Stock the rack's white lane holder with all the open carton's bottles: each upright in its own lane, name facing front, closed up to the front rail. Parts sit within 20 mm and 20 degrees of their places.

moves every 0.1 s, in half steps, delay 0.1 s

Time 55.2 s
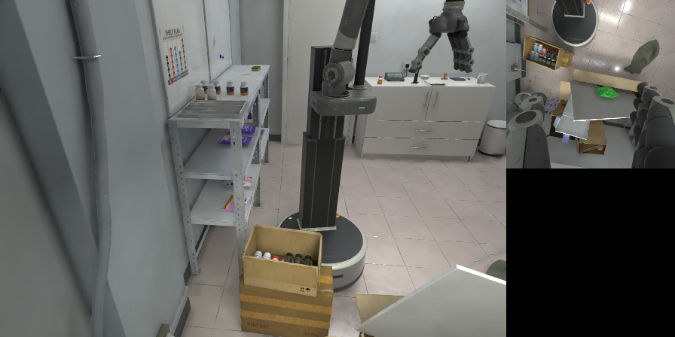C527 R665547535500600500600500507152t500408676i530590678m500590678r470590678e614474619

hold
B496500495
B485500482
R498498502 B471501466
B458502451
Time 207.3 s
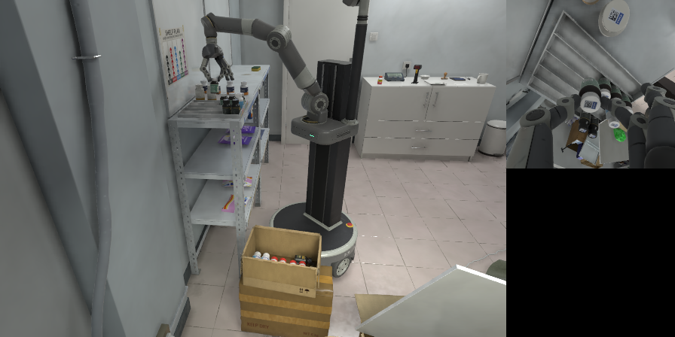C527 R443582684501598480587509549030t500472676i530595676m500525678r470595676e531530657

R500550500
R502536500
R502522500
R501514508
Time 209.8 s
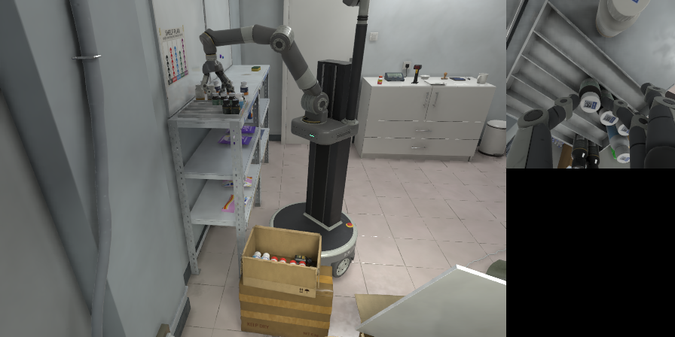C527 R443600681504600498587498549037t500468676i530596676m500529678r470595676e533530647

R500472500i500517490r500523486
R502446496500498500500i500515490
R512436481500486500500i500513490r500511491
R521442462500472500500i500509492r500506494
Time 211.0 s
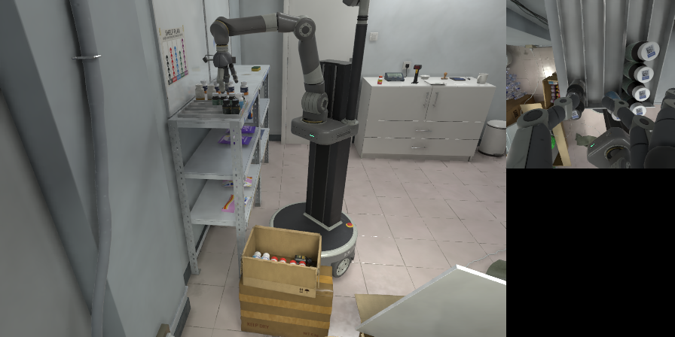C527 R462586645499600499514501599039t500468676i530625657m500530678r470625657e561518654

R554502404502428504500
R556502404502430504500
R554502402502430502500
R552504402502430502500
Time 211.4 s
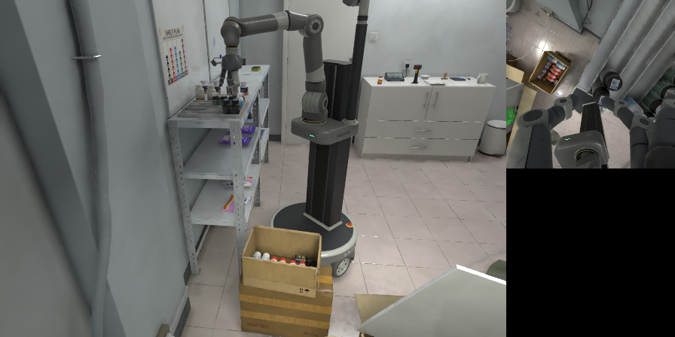C527 R474586624496600499460499592039t500468676i530625657m500530678r470625657e569517658

R552512404502430502500
R551518408504430504500
R547530409504428504500
R543542413504428502500
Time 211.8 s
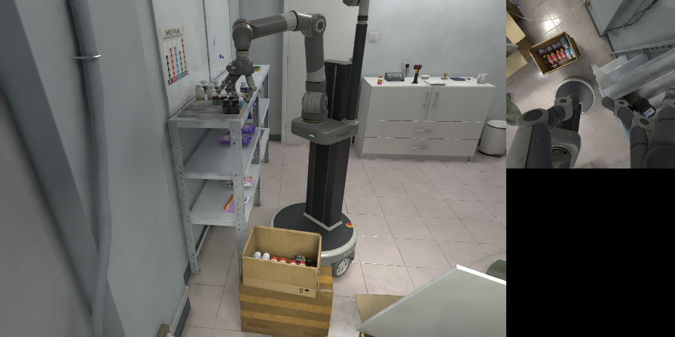C527 R485589602494600500418495558039t500468676i530625657m500530678r470625657e571516658

R541556419504430502500
R538566423504430504500
R536572431504430504500
R533580434506430504500
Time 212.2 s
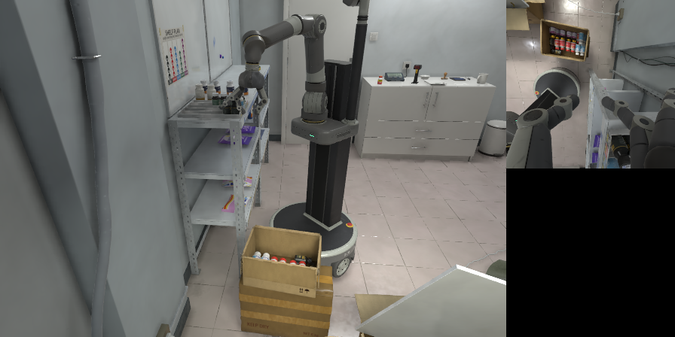C527 R494600584492600500401492506039t500468676i530625657m500530678r470625657e571517652

R529588442506430504500
R526594450506430502500
R524596456506430502500
R521598458506430504500
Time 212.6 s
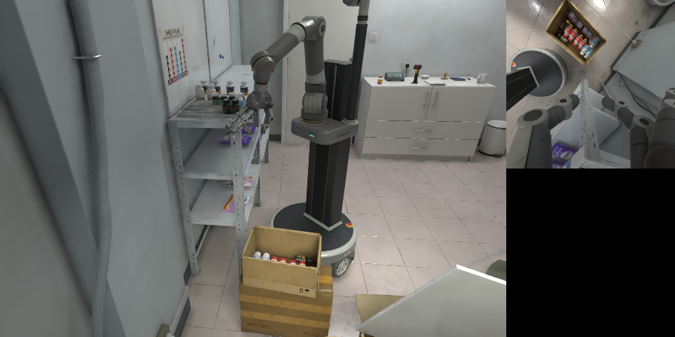C527 R501619571489599500413491452039t500468676i530625657m500530678r470625657e568519643

R521600458508430505500e490518447
R521600458508430505500
R521598458508430505500
R521600460510430505500
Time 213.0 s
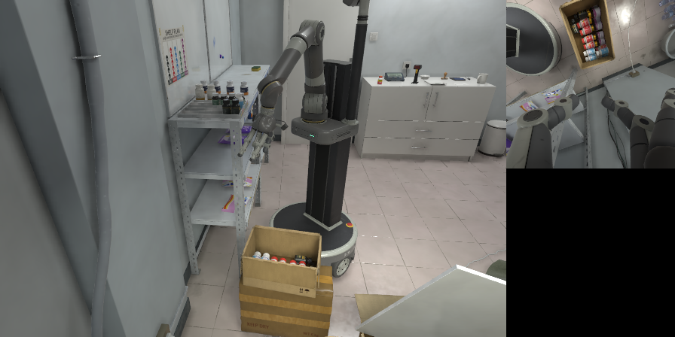C527 R506641561486599500451493413039t500468676i530624657m500530678r470625657e565524631

R521602458510430505500
R522604456510430503500
R524606456510430503500
R526610456510430505500
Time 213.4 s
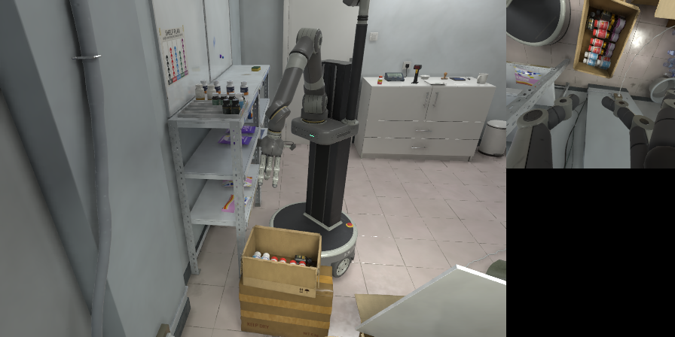C527 R511663551484599501503501400039t500468676i530624657m500530678r470625657e560532617

R526614454510430505500
R528614452512430505500
R526614452512430505500
R528616452512430503500
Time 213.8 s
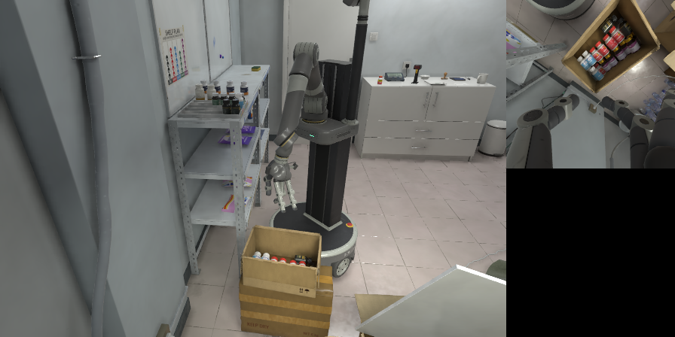C527 R518688541481598501554511417039t500468676i530624657m500530678r470625657e556546601

R528616452514432503500
R528616452514430505500
R528616452514430505500
R526616456512434503500
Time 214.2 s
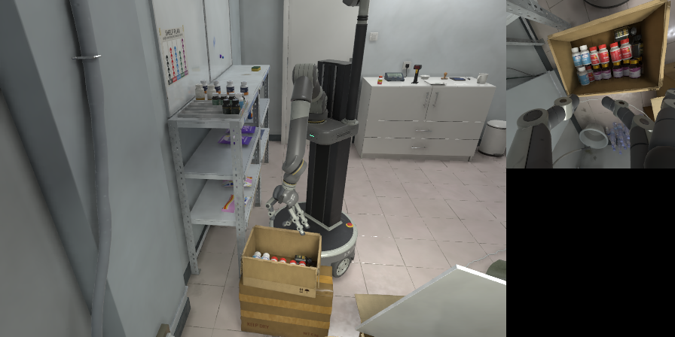C527 R524713530478598501588520458039t500468676i530624657m500530678r470625657e554566586

R519614465510448503500
R510608475506464502500
R505602486502480502500
R498596496
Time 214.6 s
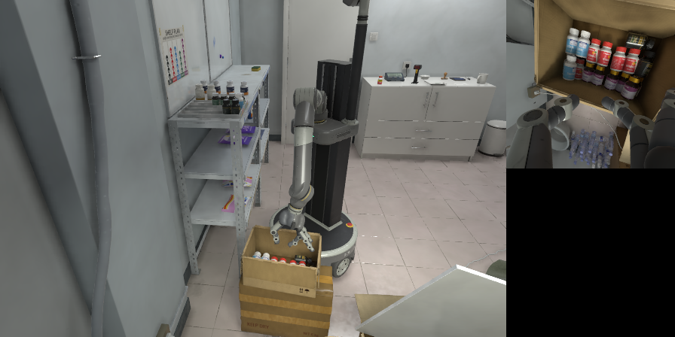C527 R529738522476597501597524498039t500468676i530624657m500530678r470625657e554589576

R496592500
R498586498
R511568491
R521546486
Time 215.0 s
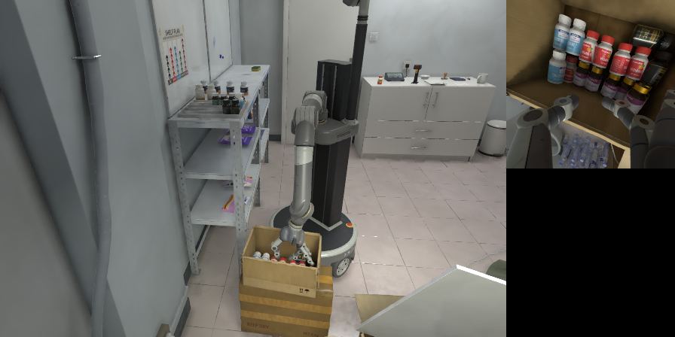C527 R530758522476597501597524501039t500468676i530624657m500530678r470625657e555607573

R517522489
R506508496
Rr500502498
hold
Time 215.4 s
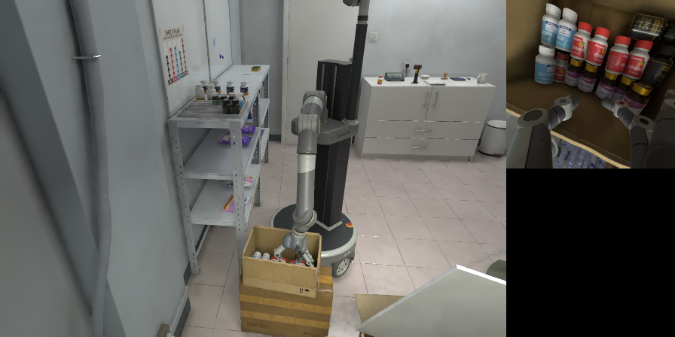C527 R533765519476597500597524501039t500468676i530624657m500530678r470623659e557614572

R500498500500500502500r500503497
R504490500499500510500r500504496
R508488499501500516500
R510508497501500518500
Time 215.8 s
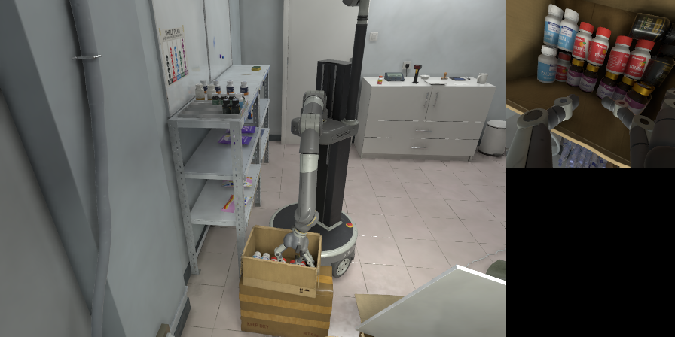C527 R534764519471596499596529501039t500468676i530624657m500530678r470623659e560613571

R506534498499500516500
R504542500499500510500r500503497
R502536500r500503497
R494528502500500502500
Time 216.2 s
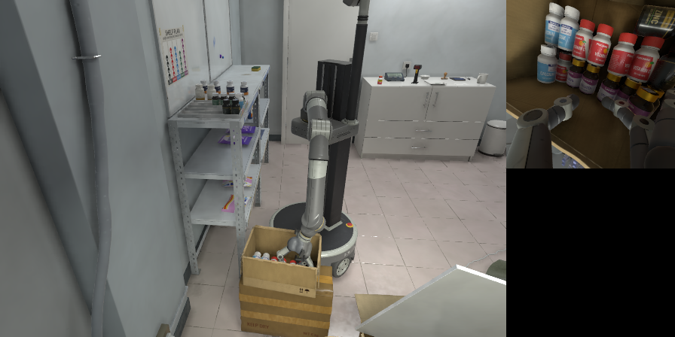C527 R534770519463593500593537500039t500468676i530624657m500530678r470623658e570620570

R486520505r500502498
R473510506r500503498
R465502509r500501500
R465498509r500499501
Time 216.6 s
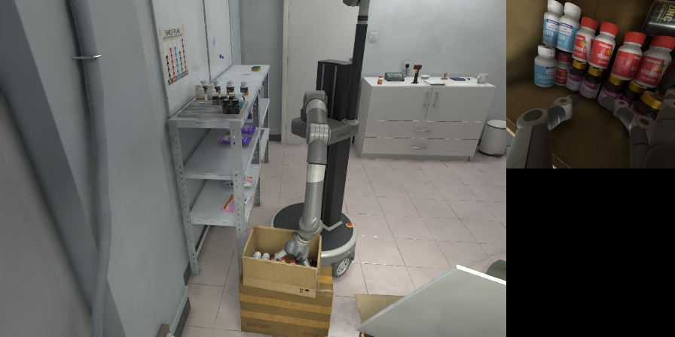C527 R531774520462593500593538500039t500468676i530624657m500530678r470627655e569625571

R469498510
R469502510r500496504
R467498509r500495505
R480476504r500496504
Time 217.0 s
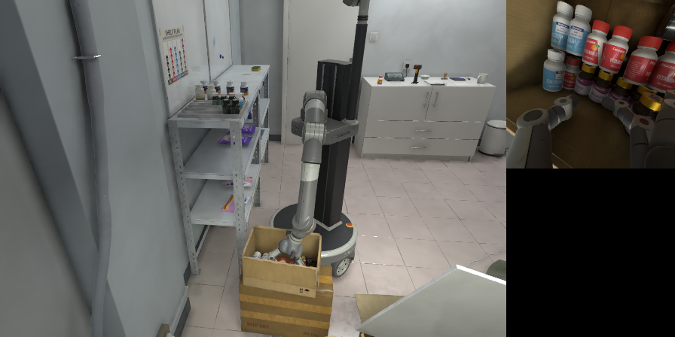C527 R524773522463593499593537500039t500468676i530624657m500530678r470627655e564624571

R492452501r500498502
R498442502
R498448502
R498468500
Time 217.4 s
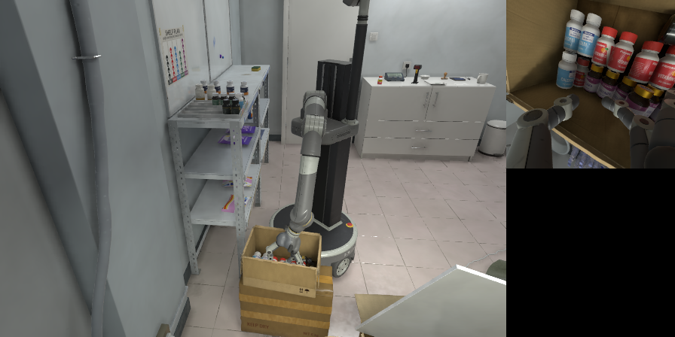C527 R522763523462593499593538500039t500468676i530624657m500530678r470624657e563615571

R500490500
hold
hold
R500470500
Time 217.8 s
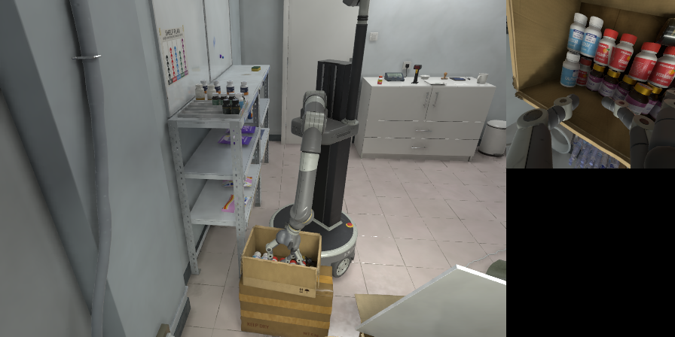C527 R522761523462593499593538500039t500468676i530624657m500530678r470624657e563612571

R500440500
R500412498
R502404500498506500500
R504426500490522497500e511430511
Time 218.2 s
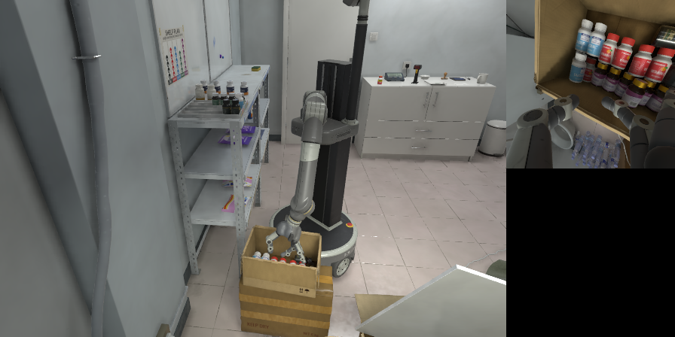C527 R522747522462593499593538500039t500468676i530624657m500530678r470624657e563601571

R510458503482542495500
R512486503476552494500
R512496501474554494500
R514502503475554492500
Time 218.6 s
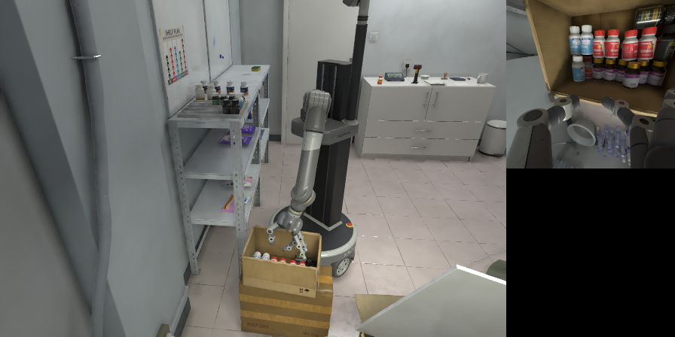C527 R524739523465594496588532465039t500468676i530624657m500530678r470624657e566590573

R512502503475554492500
R512502503477552492500
R514500501477552490500
R514502501477554490500
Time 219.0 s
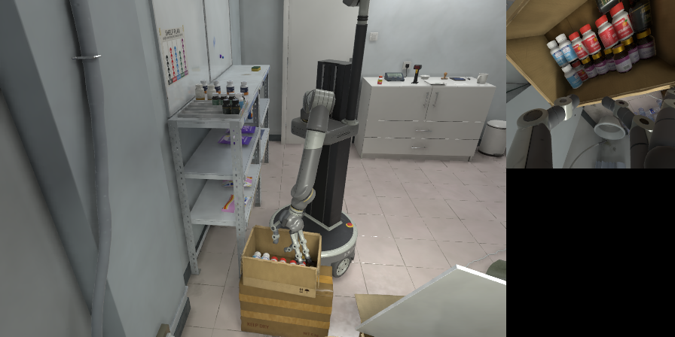C527 R527739523469595492567516428039t500468676i530624657m500530678r470624657e570588573

R512502505479554490500
R512502503479552488500
R514502501477554488500
R512502505479554486500
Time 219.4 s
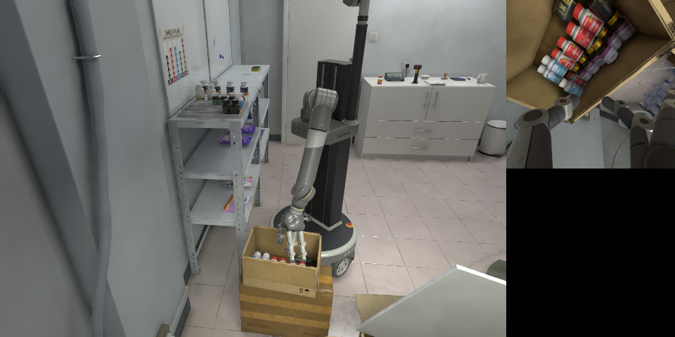C527 R530740523472595488532497405039t500468676i530624657m500530678r470624657e573587573

R514500503479554486500
R512502503481554486500
R512502503481552486500
R512502501481552484500
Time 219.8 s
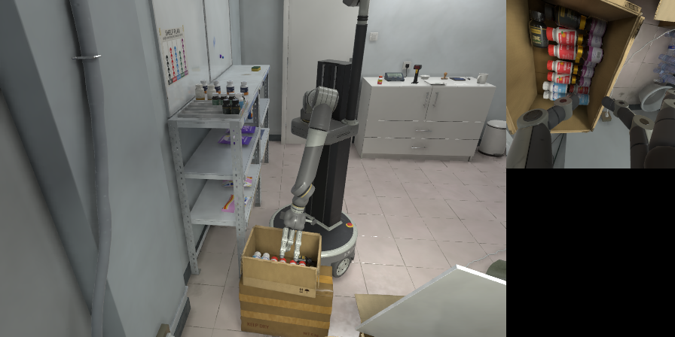C527 R533740524476596484490481402039t500468676i530624657m500530678r470624657e573586573

R514502503481554484500
R514502503481554482500
R514502503483554483500
R512502503483554483500
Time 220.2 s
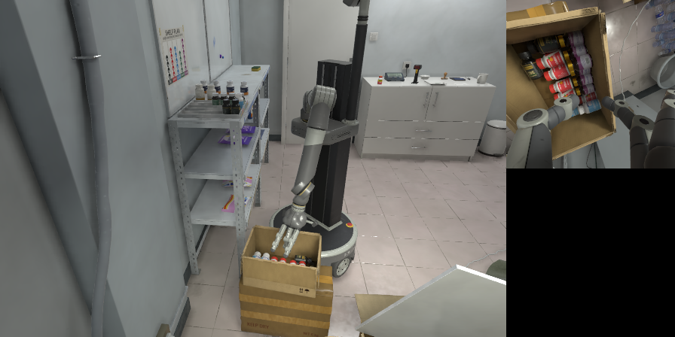C527 R535740524480596480453472416039t500468676i530624657m500530678r470624657e571585574

R514502501483554481500
R512502503483554481500
R512502503485554481500
R514500503485552481500
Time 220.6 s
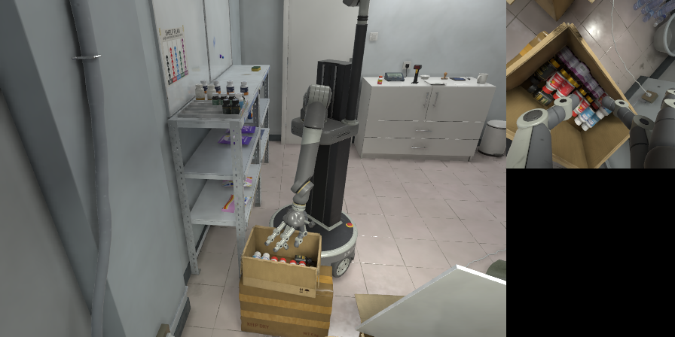C527 R538741525484596475417474452039t500468676i530624657m500530678r470624657e567583575

R514500501486552479500
R512502503486552477500
R512504503486554477500
R514506503488554477500
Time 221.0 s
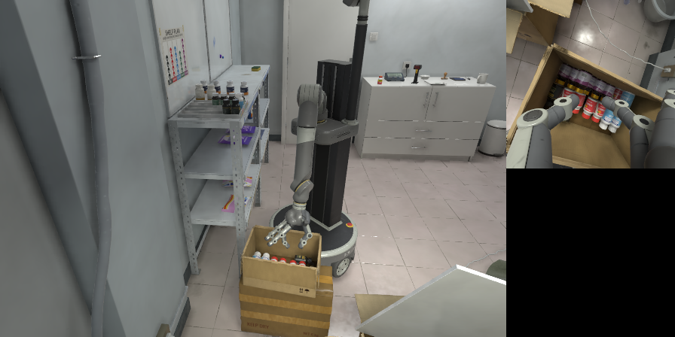C527 R541741525488595471401485492039t500468676i530624657m500530678r470624657e558582577

R514514503490550479500
R508544501491534485500
R504574500495518492500
R502590502498506496500
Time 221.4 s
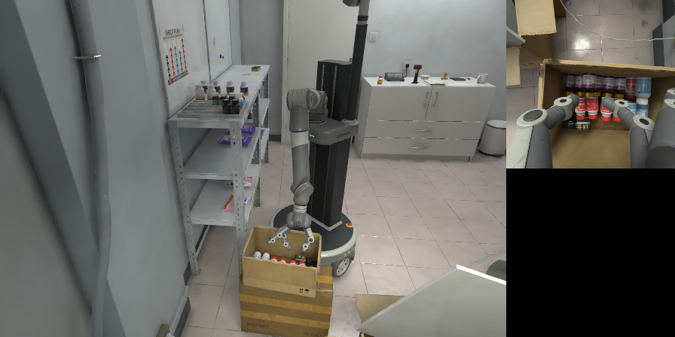C527 R544748526491594467403499525039t500468676i530624657m500530678r470624657e547587579

R500588500
R500576500
R500560502
R500532502
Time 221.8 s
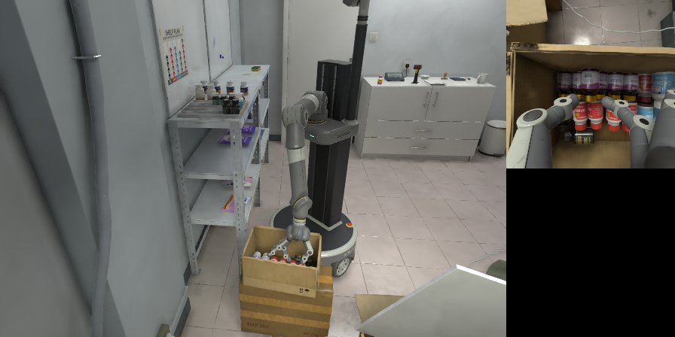C527 R544766525491594468403500526039t500468676i530624657m500530678r470624657e543605577

hold
R500500500
hold
R500504500
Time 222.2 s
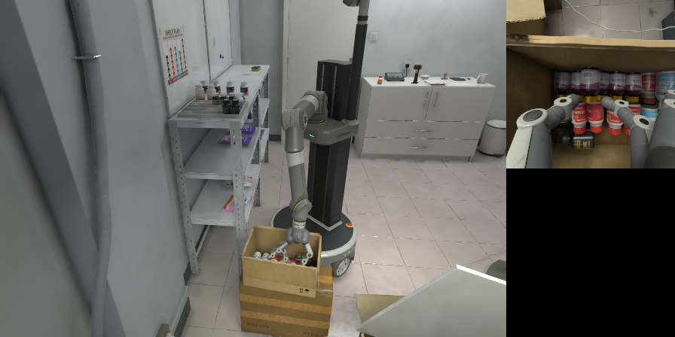C527 R544769526491594467403500526039t500468676i530624657m500530678r470624657e542609577

R500520500
R500540502
R500548502
R500544500
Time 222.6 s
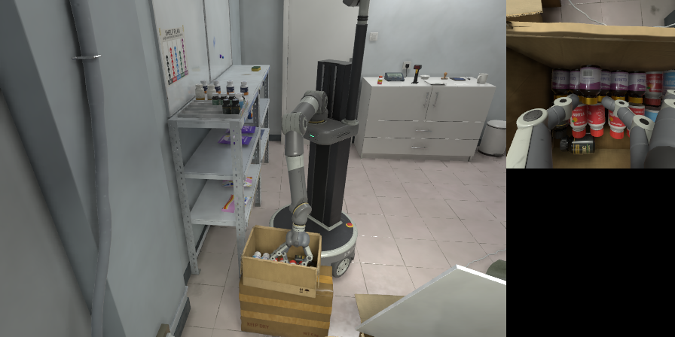C527 R544775526491594467403500526039t500468676i530624657m500530678r470624657e542614577

R500534500
R500524502
R500518500
R500518500
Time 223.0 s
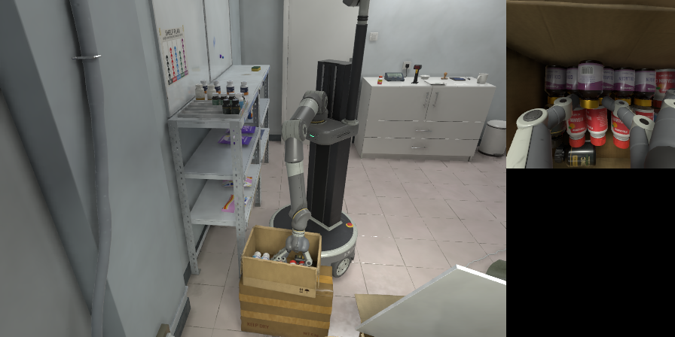C527 R544782526491594467403500526039t500468676i530624657m500530678r470624657e543622577

hold
hold
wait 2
Rt500504500m500496500
Rt500505500m500495500
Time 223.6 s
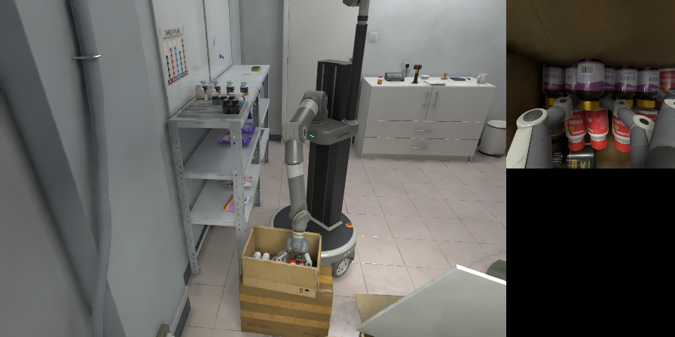C527 R544784526491594467403500526039t500468676i530624657m500530678r470624657e543624578

Rt500505500m500495500
Rt500499500m500495500
Rt500499500m500499500
Rt500504499i500499501m500496499r500499501
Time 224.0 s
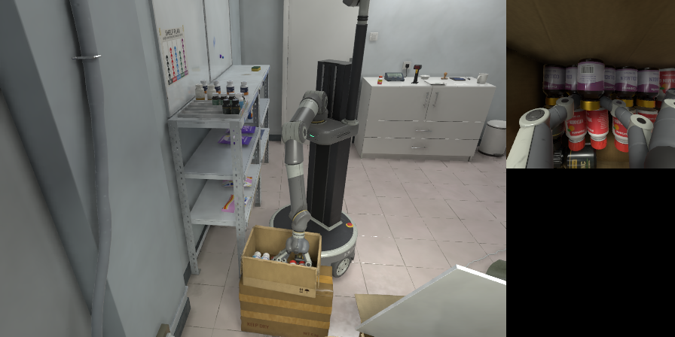C527 R544784526491594467403500526032t500470676i530624657m500526678r470624657e543624578

R500498500i500496503r500496503
R502480502504498498500i500495505r500495505
R502462506510498497500i500495504m500496499r500495504
R500460504518500495500i500493505r500493505
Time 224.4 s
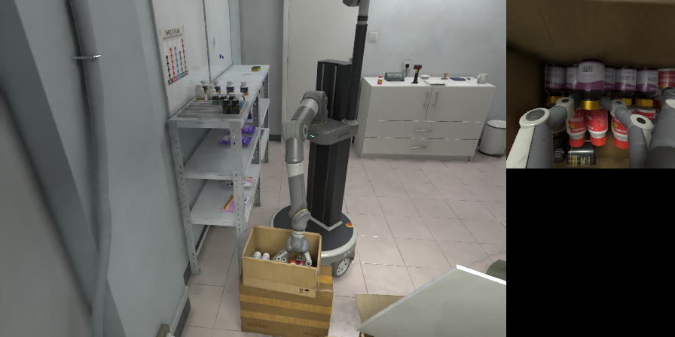C527 R544781526492595469403500525031t500471676i530620661m500526678r470620661e543622577

R498468498527500494500i500494505r500494505
R499470490531500492500i500494504r500494505
R499466486531500492500i500495503r500495503
R497462488533500493500i500498501r500499500
